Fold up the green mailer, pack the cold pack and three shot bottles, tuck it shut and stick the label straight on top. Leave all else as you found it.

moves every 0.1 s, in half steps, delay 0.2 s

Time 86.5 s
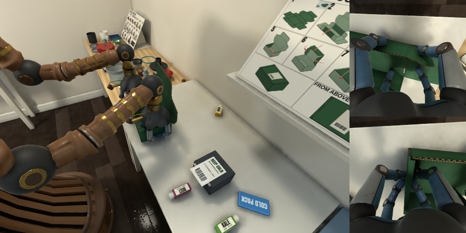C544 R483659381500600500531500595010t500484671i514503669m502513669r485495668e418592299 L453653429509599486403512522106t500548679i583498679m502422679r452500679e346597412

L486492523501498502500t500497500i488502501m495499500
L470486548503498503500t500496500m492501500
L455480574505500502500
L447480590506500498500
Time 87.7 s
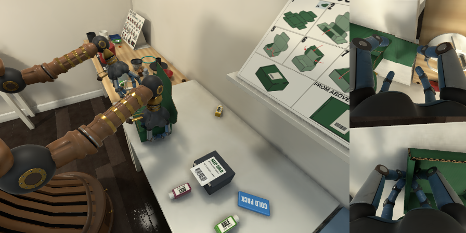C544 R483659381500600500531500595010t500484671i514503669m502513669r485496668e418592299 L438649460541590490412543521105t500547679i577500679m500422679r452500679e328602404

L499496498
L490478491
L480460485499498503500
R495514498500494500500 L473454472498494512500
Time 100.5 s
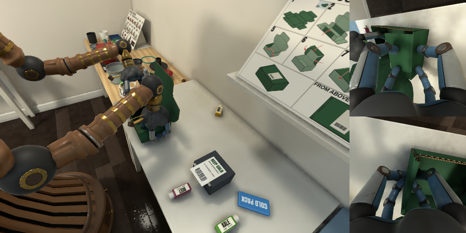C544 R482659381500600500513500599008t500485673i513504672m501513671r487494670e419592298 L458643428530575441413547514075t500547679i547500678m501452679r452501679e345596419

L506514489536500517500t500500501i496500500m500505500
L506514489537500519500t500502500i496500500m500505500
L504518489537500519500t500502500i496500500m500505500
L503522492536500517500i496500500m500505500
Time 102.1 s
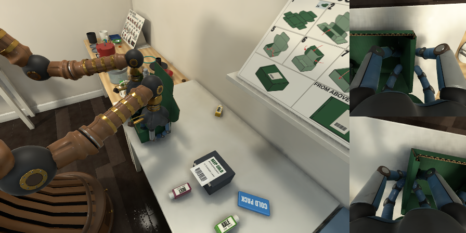C544 R482659381500600500513500599008t500485673i513504672m501513671r487494670e419592298 L458655428500600500405500530055t500539677i536499677m501465677r460500677e355593416

Lt500499500i497501499m499504499r502500500
Lt500498499i496501498m499505498r503500499
Lt500497499i495501498m499505498r504500498
Lt500497499i494501498m499506498r504500498
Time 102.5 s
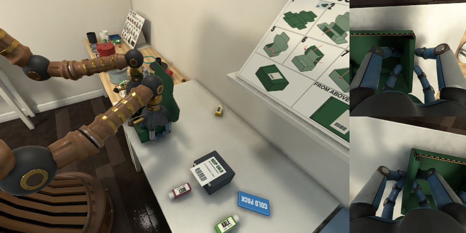C544 R482659381500600500512500599008t500485674i513504672m501513672r487494671e418592298 L458655428500600500405500530054t500539677i535499677m501465676r461500677e355593416

Lt500497500i494501498m499506498r504500499
Lt500497499i494501498m499506498r504500499
Lt500497499i494501498m499506498r504500499
Li494501497m499506497r504500498
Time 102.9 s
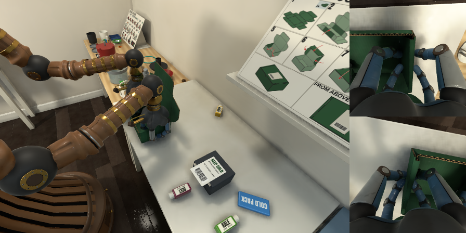C544 R482659381500600500513500599008t500485674i513505672m501513672r487494671e418592298 L458655428500600500405500530046t500535676i531499675m501469675r465500675e355593416

Lt500498499i493501497m499507497r504500498
Lt500497499i493501497m499507497r505500498
Li493501497m499508497r505500498
R497510499 L496500502t500497499i492501496m499508496r506500498
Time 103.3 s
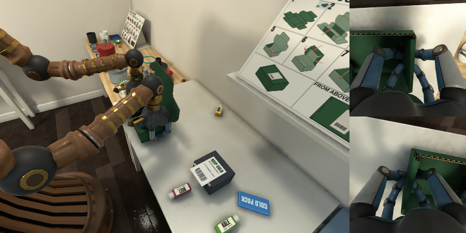C544 R482659381500600500513500599008t500485674i513505672m501513672r487494671e418592298 L458655428500600500405500530041t500532675i528499674m501472674r468500674e355593416

R497516499 L495500504t500496498i491501495m499509495r507500497
R496516500 L493500505i491501495m499509495r508500497
L494502507t500496498i491502495m498510495r508500496
R497516499 L495502509t500496498i490502495m498510495r508499496
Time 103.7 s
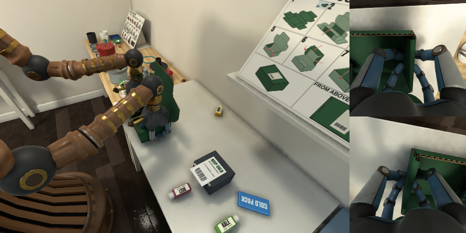C544 R482659381501600500513500599008t500485673i513504672m501513672r487494670e418592298 L458655428500600500405500530036t500530674i526498673m502474673r470501673e354593416

L495502509t500496498i489502494m498511494r508499496
Lt500495498i488503494m497512494r509499496
Lt500495497i487503493m497513493r509499495
Lt500496498
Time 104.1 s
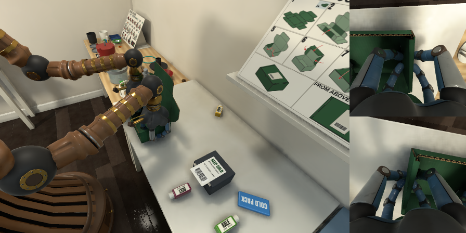C544 R482659381500600500512500599008t500485673i513504672m501513672r487494670e419592298 L458655428500600499405500531034t500528673i526497673m503474673r473501672e354593416

hold
hold
hold
L494504507503510501500
L494506507503522501500
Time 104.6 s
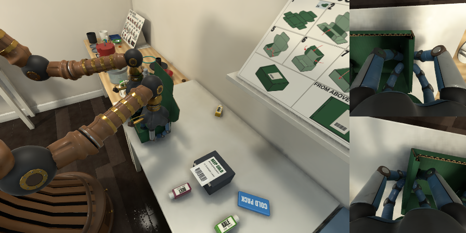C544 R482659381500600500512500599008t500485673i513504672m501513672r487494670e419592298 L458655428500600499405501530033t500527673i526496673m503474673r474502671e354593416

L497506508503526501500
L497508508501526502500
L494514507501518502500
L494518507503506501500r507495497
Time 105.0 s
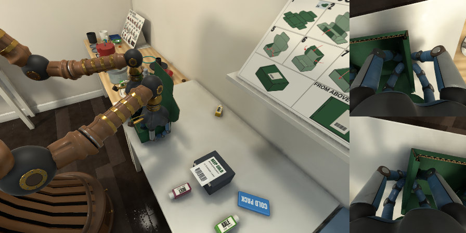C544 R482659381501600500512500599008t500485673i513504672m501513672r487494670e419592298 L458655428500600499411501545029t500525672i526493672m502476672r474505671e354593417

L494524507
L494526507503498501500
L492522508501488502500m497510496
L492516506502478504500
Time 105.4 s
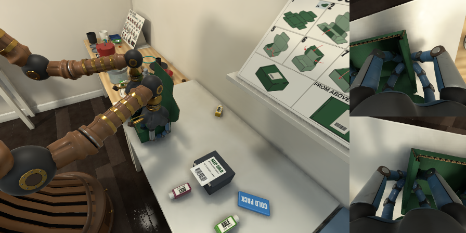C544 R482659381501600500512499599008t500485673i513505672m501513672r487494670e419592299 L458656428501600499413501549028t500525671i525491671m504477671r475507670e354593417

L492514506502474504500i489509496
L493514505503472503500
L493514505503470503500
L492514506502470504500
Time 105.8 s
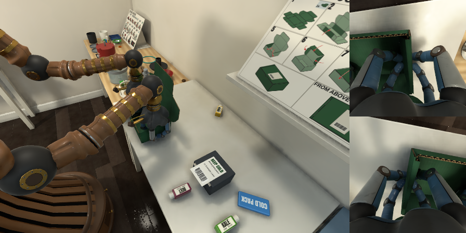C544 R482659381500600500512500599008t500485673i513504672m501513672r487494670e419592299 L458656429501600499406502535028t500525671i525493671m507478671r476504670e354593417

L491514504501470502500
L492514501503470501500i488505494
L494512501503480503500r502499499
L493512499m489507497
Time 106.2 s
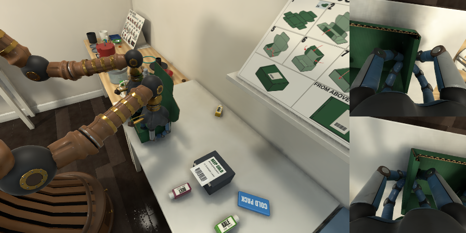C544 R482659381500600500512500599008t500485673i513504672m501513672r487494670e419592299 L458657429501600499401501514026t500525671i525497672m511479670r479500669e354594416

hold
hold
Li491500496m490505498
hold
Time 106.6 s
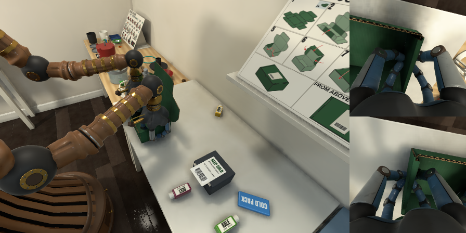C544 R482659381500600500512500599008t500485673i513504672m501513672r487494670e419592298 L458657430500600500400500509024t500525671i523499671m510481669r480500668e354594415

hold
L494502496500502500500
L494496496500510500500
L497494497501518502500t500493499i487501495m491511497r506500499
L497494499501522502500i489501495m493511496
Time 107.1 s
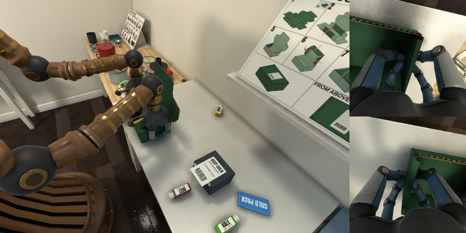C544 R482659381500600500512500599008t500485673i513504672m501513672r487494670e419592298 L457657429500600500401500511024t500525671i521498671m509481669r480500668e354594415

L498496501500526500500t500492498i489502495m495512495r508499497
L498498501500528500500t500492497i489503495m497513494r509498496
L498498501502528499500i490504495m499513493r510498495
L498498501502528499500r510496495
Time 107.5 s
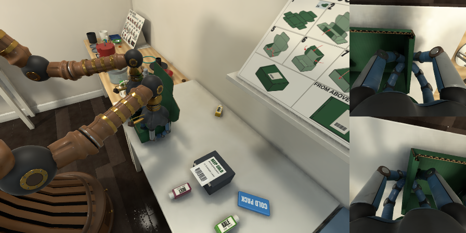C544 R482659381500600500512500599008t500485673i513504672m501513672r487494670e419592298 L457656429500600500404500527021t500522672i518496671m505482671r480502670e354594416

L498498501500528500500t499496498m501510494r511495494
L497498499500526500500t499498498i490506494r511493494
L497498499500518500500t499499499m502509494
Lt499499499i489508494m503509494r511491493
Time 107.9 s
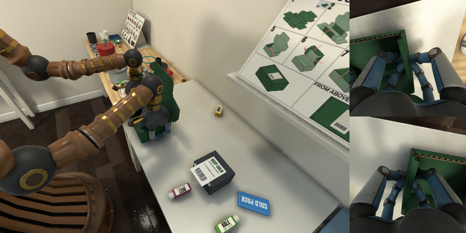C544 R482659381500600500512500599008t500485673i513504672m501513672r487494670e419592298 L457656429500600500412500547014t500518671i518494672m504485671r481504670e354594417

L499500498t499496500i486508494m496512494r514490493
Lt500495499i484506492r511495495
Lm496512494
Lt500495498i485503492m498512494r513496494
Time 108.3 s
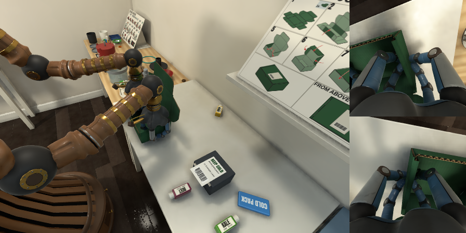C544 R482659381500600500512500599008t500485673i513504672m501513672r487494670e418592298 L457656429500600500415500553011t500517670i517495672m504487670r481505670e354593417

Lt500494498i485503492m499512494
Li484503491r514495493
Lt500493496i483503490m499513492r515494492
Lt500492496m499514492r516494492
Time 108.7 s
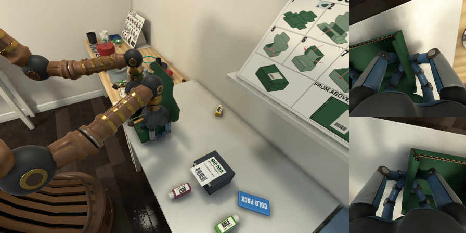C544 R482659381500600500512500599008t500485673i513504672m501513672r487494670e419592298 L457656429500600500415500553007t500516672i515497672m501489671r482506671e354593417

L499504498500496500500
L499510498500492500500i482503489
L499516498500492500500t500491495m499515491
L499520498501492502500
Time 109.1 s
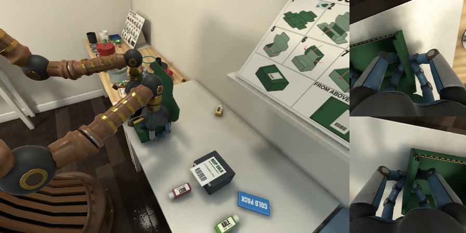C544 R482659381501600500512500599008t500485673i513504672m501513672r487494670e419592298 L457656429501600500414500552007t500515672i515497673m502489671r483506672e354593417

L499526498501492502500t500492496
L498530496498492501500
L497528497498494501500
L497528497
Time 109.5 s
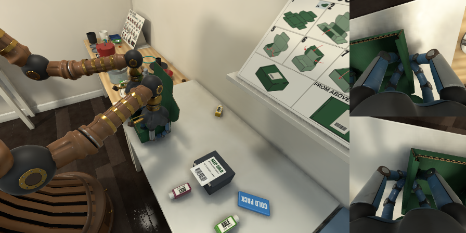C544 R482659381501600500512500599008t500485673i513504672m501513672r487494670e419592299 L457656430500600501411500546006t500515672i515497673m503489671r485506671e354593417

hold
hold
R500500500500500500500 L500500500500500500500
hold
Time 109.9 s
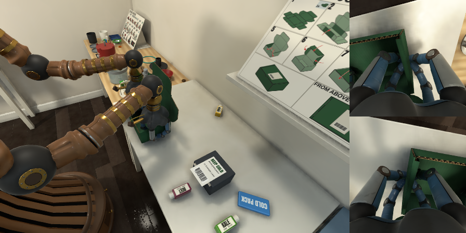C544 R482659381501600500512500599008t500485673i513504672m501513672r487494670e419592299 L457657430500600500411500545006t500515672i515497673m503489671r486506670e354593417

hold
hold
R497496499 L497496499
hold
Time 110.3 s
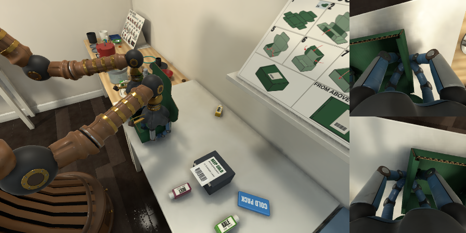C544 R483659381501600500512500599008t500485674i513504672m501513672r487494671e419592298 L458656430500600500411500545007t500515673i515497673m503489672r486506671e354594417

R497498499 L497498499
Rm499486491
Rt500511494i485495490m498485490 Li483503488m497514490
Ri486494490m497486490 Li482504488m496514490
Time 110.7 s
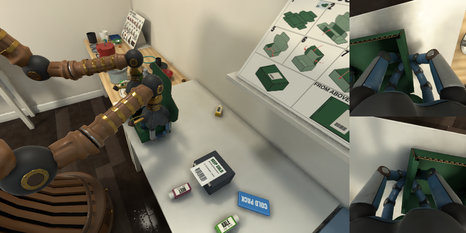C544 R483659381500600500512500599008t500485674i513504672m501513672r487494671e418592298 L458656430500600500411500545007t500516673i515497674m503489672r486506671e354594417

Li483504488
Rt500507496i491496494m498491494r508504496 Lt500494497i489503493m496509494r508496495
Rt500501499i499498499m498499499r502501499 Lt500499499i499502499m498501499r502499499
Rt500499500i502498500m498502500r499500500 Lt500501500i503502500m498498500r499500500
Rt500498500i503498500m498503500r498500500 Lt500502500i504502500m498497500r499500500
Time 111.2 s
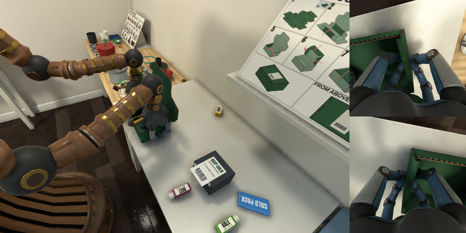C544 R483659381501600500512500599009t500485674i514504672m501513672r487494671e418592298 L458656430500600500411500545007t500516673i515497674m503489672r485506671e354594417

Rt500498500i503498500m498503500 Lt500502500m498497500r498499500
Rt500498499i503499500m499503500r498501500 Lt500502500i503501500m499497500r497499500
Rt500490501i510498502m500510502r489503502 Lt500509502i510501502m499487503r489497503
Rt500481503i521497505m500518505r476505506 Lt500519504i521502504m499478505r476495506
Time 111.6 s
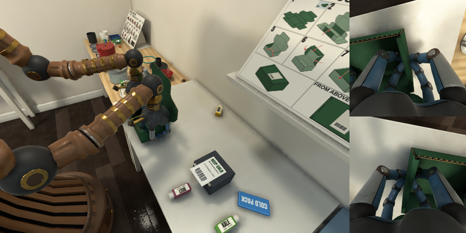C544 R483658381501600500512500599015t500482675i517504672m500517672r485493671e418592298 L458656430500600500411500545013t500518673i519498674m502485672r484507672e354594417

Rt500477504i531496506m500524506r470506507 Lt500523504i526502504m498474505r473495506
Rt500483503i521497504m500520504r479504505 Lt500517503i518502503m499480504r481497504
Ri510499502r490502502 Lr491498502
Rt500496501 Lt500503501i502500501
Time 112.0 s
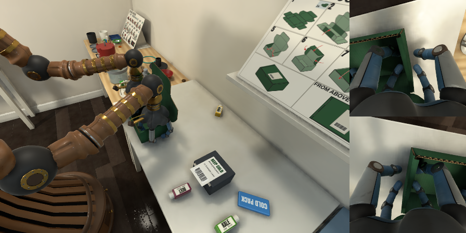C544 R483658381501600500512500599054t500462678i540500678m500536677r461499677e418592298 L458656430500600500411500545056t500539677i540500678m500463677r461502677e354594417

Rm500502501r500500501 Lm500498501
Lt500501500
Lt500501500
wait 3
R497496499
R497488499500506500500 L497496497500494500500
R497472497500512500500 L496482495500488500500
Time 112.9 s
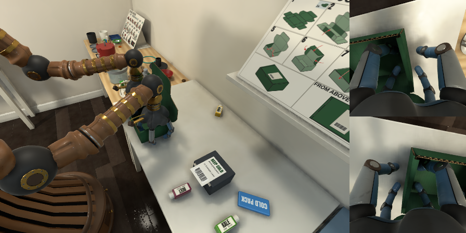C544 R483659381501600500512500599069t500455679i545500679m500544679r456500679e418592298 L458656430500600500411500545070t500545679i545500679m500455679r456500679e354594417

R497446497498518501500 L497454497500486500500
R498424496498520501500 L496428500500484500500
R501414491500518500500 L491416504500484500500
R499416483500514500500 L485418506500488500500
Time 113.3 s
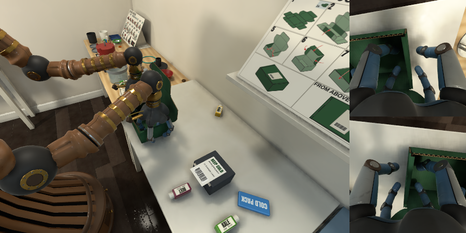C544 R482652381500600500521500598069t500455679i545500679m500544679r456500679e418592298 L457651429500600500408500538070t500545679i545500679m500455679r456500679e354594416

R497428477 L481430511
R497446477 L481448511
R496472486 L488474507499500503500
L494492502
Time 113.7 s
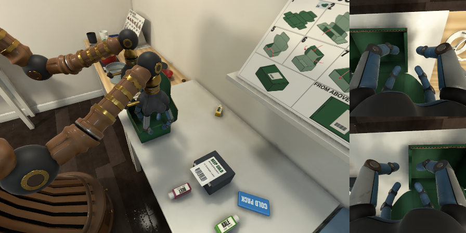C544 R482635378501600500530499595069t500455679i545500679m500544679r456500679e420592298 L455634431501600500405501530070t500545679i545500679m500455679r456500679e354593417

hold
hold
hold
hold
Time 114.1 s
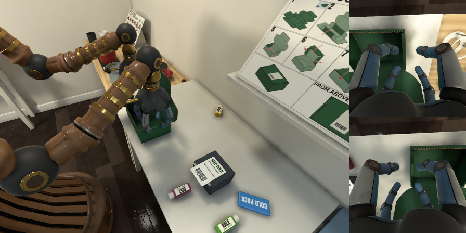C544 R482631376501600500530500595069t500455679i545500679m500544679r456500679e420591298 L453631432500600500405500530070t500545679i545500679m500455679r456500679e354593418

R497498497 L497496499
hold
L497498499
hold
hold
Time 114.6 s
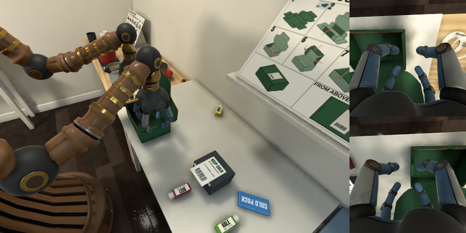C544 R482631376500600500530500595069t500455679i545500679m500544679r456500679e420592298 L453631432500600500405500530070t500545679i545500679m500455679r456500679e355593418

R492496491 L488496503
R487494480 L477494508
R483492477 L471494508
R484492478 L473494507e483502521
R485492480e498504486 L473494509e478496544
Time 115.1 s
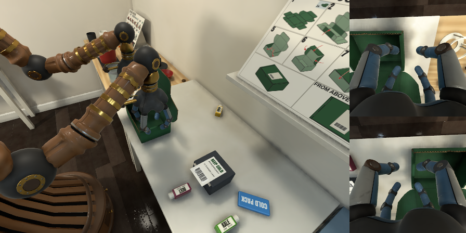C544 R480631373500600500530500595069t500455679i545500679m500544679r456500679e418593297 L450630433500600500405500530070t500545679i545500679m500455679r456500679e353594417

R486490478e513498470 L471494514e475494554
R484490474e524492455 L469494513e472492551
R482492473e526490450 L466492512e472492547
R481492471e523490451 L465492511e472492542
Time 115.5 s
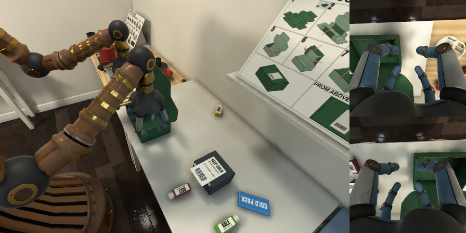C544 R477629369501600500530500595069t500455679i545500679m500544679r456500679e416594292 L444629435500600500405500530070t500545679i545500679m500455679r456500679e347594424

R481492471e520490455 L465494511e474492540
R483492470e519490457 L466494512e475492537
R480492469e517490458 L465492515e474490535
R475488463501498502500e516488447 L455490517e464490542
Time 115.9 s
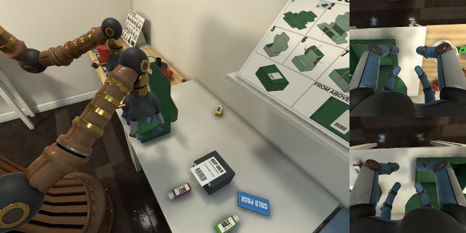C544 R474627363501600500530500595069t500455679i545500679m500544679r456500679e420593281 L437628438500600500405500530070t500545679i545500679m500455679r456500679e339593432

R469484453e515484435 L441488521e450488546
R464484446e512482432 L436486523e445486545
R462482442e508482433 L432486525e442484542
R462482442e509478431 L426486530e434482544
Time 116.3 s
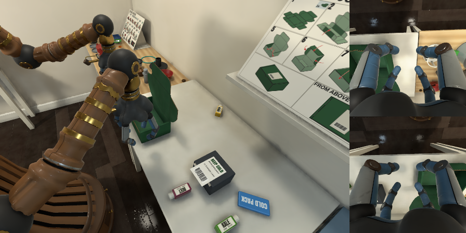C544 R468625354502600501529499596069t500455679i545500679m500544679r456500679e421591269 L426626442501600500405501530070t500545679i545500679m500455679r456500679e330592439

R461482440e514472426 L420484532499498503500e426470556
R465482443498498505500e517466427 L413482535e415454571
R469484448e516466436 L406480538e405438582
R479490466499500503500e511474456 L413482535e408428581
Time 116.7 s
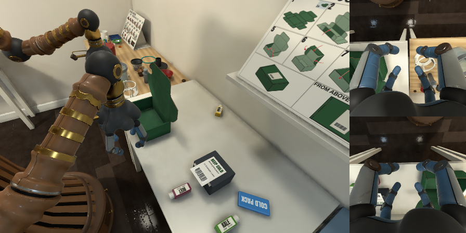C544 R460621342502600501529499596069t500455679i545500679m500544679r456500679e422587252 L410623448501600501404501529070t500545679i545500679m500455679r456500679e314588448

R489494485e508488483 L429486528e426428571
L456490519e456448549
Le486476523
L498496501
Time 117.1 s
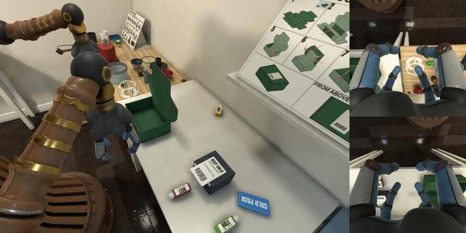C544 R456620336501600500529499596069t500455679i545500679m500544679r456500679e423582242 L393620454501600501404500529070t500545679i545500679m500455679r456500679e293574464

hold
R498500496
hold
hold
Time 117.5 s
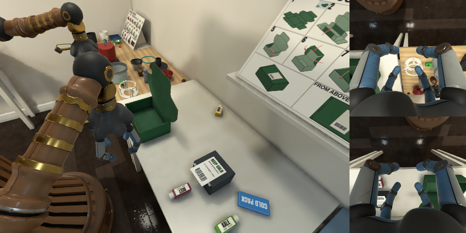C544 R456620336500600500529500596069t500455679i545500679m500544679r456500679e424582242 L392620455500600500404500529070t500545679i545500679m500455679r456500679e291571467

R501500497 L499500498
R501500497
hold
hold
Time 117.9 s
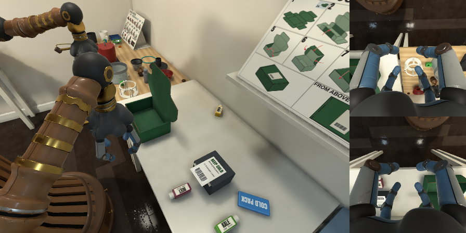C544 R456620336500600500529500596069t500455679i545500679m500544679r456500679e423582242 L392620455500600500404500529070t500545679i545500679m500455679r456500679e291571467

B501499500
B508496500
B519492500
B530487500
B538482500
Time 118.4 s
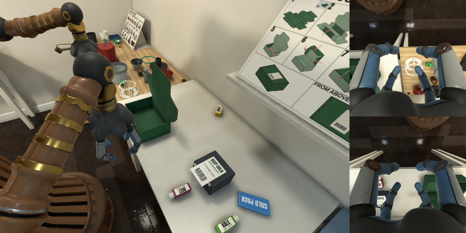C544 R457619336500600500529500596069t500455679i545500679m500544679r456500679e425582242 L393620455500600500404500529070t500545679i545500679m500455679r456500679e292571467

B542480500
B540481500
B534484500
B525488500
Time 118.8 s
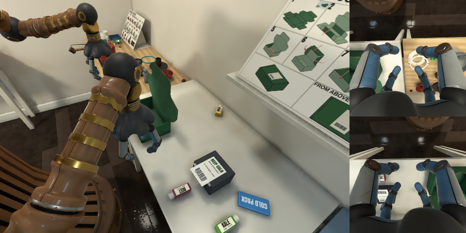C544 R475620337500600500529500596069t500455679i545500679m500544679r456500679e442582243 L411620456500600500404500529070t500545679i545500679m500455679r456500679e310571468

B513494500
hold
hold
hold
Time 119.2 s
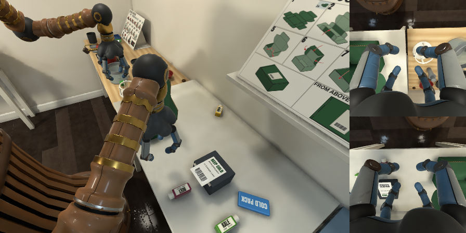C544 R488620337499600500529500596069t500455679i545500679m500544679r456500679e454582243 L424620456499600500404499529070t500545679i545500679m500455679r456500679e321571468

hold
hold
hold
hold
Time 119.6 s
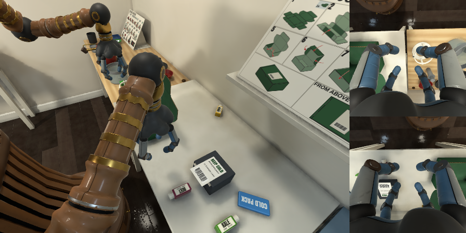C544 R486620337500600500529500596069t500455679i545500679m500544679r456500679e454582244 L422620456500600500404500529070t500545679i545500679m500455679r456500679e321571468

hold
hold
R502500495r499500500
R521508478t500494500i506500500m500506500r494500500e522470471
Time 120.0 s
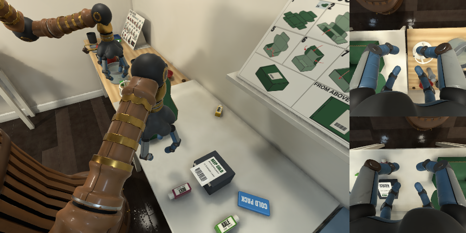C544 R487620337500600500529500596069t500455679i545500679m500544679r456500679e454582244 L423620456500600500404500529070t500545679i545500679m500455679r456500679e322571468

R540514457e543440438
R557520441500502500500e537434430
R568524431e514454442
R577524426
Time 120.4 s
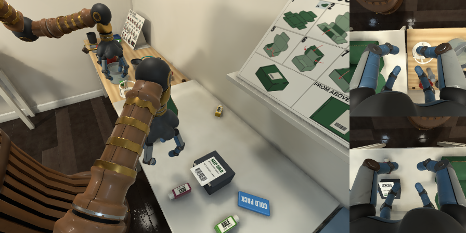C544 R491622333500600500529500596077t500451679i548500679m500548679r452500679e458575237 L423620456500600500404500529070t500545679i545500679m500455679r456500679e322571468

R583524421r499500500
R589522418
R591522417502498499500
R592524419
